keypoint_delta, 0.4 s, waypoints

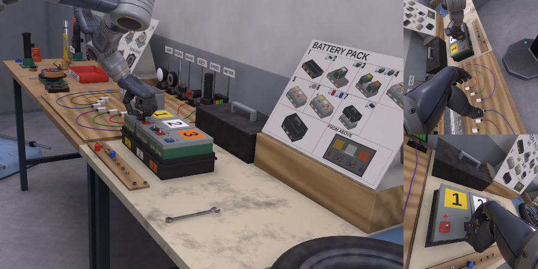R -157 430 1373, 0 100 0, 100 0 -2, 0, tips 17 35 106, 19 55 108, 7 45 63, -10 43 56, -22 42 51. L -394 283 1647, -19 97 18, -69 -26 67, 85, tips 15 3 124, 21 -97 125, 4 -97 125, -12 -98 122, -27 -94 107. Base. Camera 534, 2 32 95, 100 -6 0

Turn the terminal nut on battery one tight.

R496502501502499515500499485t501504498i501494496m500500500r500500500l501499501 L500500499498498504504500498t500500499i500500500m500500500r500500500l499497499 B500500500
